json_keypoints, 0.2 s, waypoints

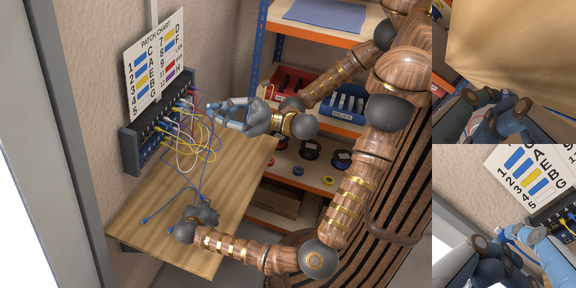R 569 282 518, 99 12 0, 0 -1 -100, 0, tips 0 21 147, 14 1 181, 0 -24 104, -14 1 181. L 566 296 35, 2 -80 -60, -1 60 -80, 0, tips 0 -33 117, 7 -10 177, 0 8 148, -17 1 182. Base. Camera 266 1226 1254, 22 -72 -66, -94 -34 5
{"right": {"points": [449.8, 267.9, 518.5, 569.0, 282.2, 528.2, 568.9, 282.1, 508.2], "thumb": [0.0, 21.0, 146.9], "index": [14.4, 0.7, 181.2], "middle": [0.1, -24.4, 104.4], "ring": [-13.6, 1.2, 181.0]}, "left": {"points": [562.7, 392.2, 107.0, 565.5, 302.1, 27.2, 565.8, 290.1, 43.2], "thumb": [0.0, -33.3, 116.5], "index": [7.0, -10.5, 177.4], "middle": [-0.5, 7.6, 148.3], "ring": [-16.6, 1.4, 182.4]}, "base": [0.0, 0.0, 0.000]}

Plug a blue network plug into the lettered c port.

{"right": {"points": [449.7, 267.8, 518.6, 568.8, 282.1, 528.4, 568.8, 282.0, 508.4], "thumb": [0.0, 25.7, 140.8], "index": [2.7, 0.3, 175.1], "middle": [0.1, -25.7, 111.4], "ring": [-0.3, 1.1, 174.1]}, "left": {"points": [562.8, 392.0, 103.1, 565.8, 302.1, 23.0, 566.1, 290.1, 39.0], "thumb": [0.0, -34.0, 122.1], "index": [-2.6, -8.7, 171.8], "middle": [-0.2, 16.7, 139.8], "ring": [-6.0, 0.4, 177.2]}, "base": [0.2, 0.0, 0.000]}
